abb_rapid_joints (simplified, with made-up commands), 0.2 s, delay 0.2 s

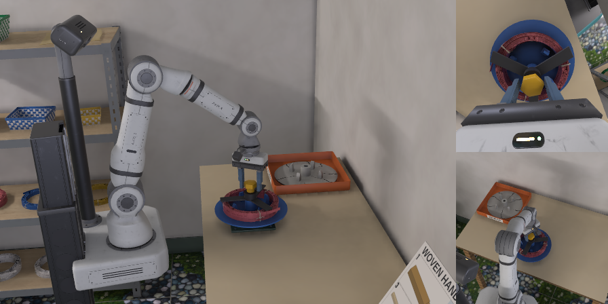R joints 0 9 119 0 52 -53, 474 0 134, 0 0 -100, -80 60 0, 51. Torso joints 395. Base. Camera 45 -1660 1002, 19 90 -40, 97 -23 -4
MoveAbsJ [-0.1,8.8,119.0,-0.1,52.2,-52.7], v10, fine, tool0;
g_MoveTo 51.4;
Set_torso [394.6];
Set_base [0.0,0.0,0.0];

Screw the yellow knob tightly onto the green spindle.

MoveAbsJ [0.0,8.8,118.9,0.0,52.3,-106.2], v10, fine, tool0;
